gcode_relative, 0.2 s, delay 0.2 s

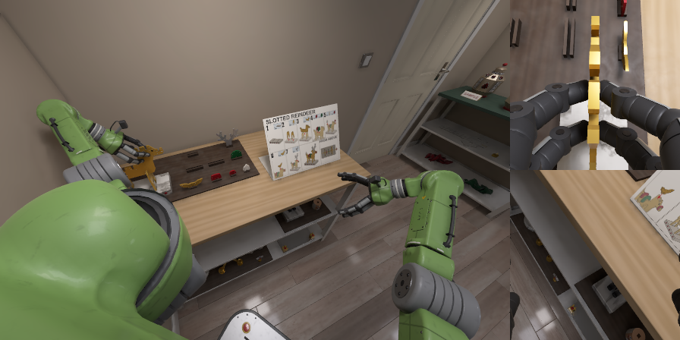R 623 -12 140, -9 78 -62, 89 34 29, 126, tips 18 -74 147, 18 74 147, -18 74 147, -18 -74 147. L 324 720 205, 47 -32 -82, -56 -83 0, 0, tips 19 7 146, 18 -9 146, -18 -9 146, -18 7 146. Base. Head 33 45. Camera 102 47 679, 59 38 -71, 54 -84 0

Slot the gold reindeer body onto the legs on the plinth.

T2 G91 G1 X-0.5 Y0.6 Z-4.6 A0.0 B0.0 C0.0 S0.1
